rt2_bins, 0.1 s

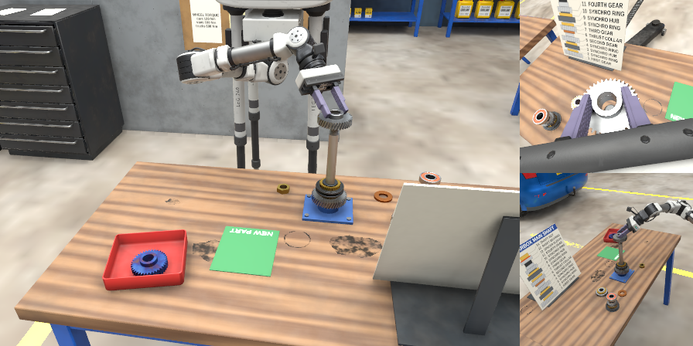R 758 245 309, 67 47 -58, 58 -82 1, 42. Base. Camera 1751 242 726, -84 -16 -52, -18 98 -2

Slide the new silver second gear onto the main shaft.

0 127 128 123 128 128 128 182 128 128 128
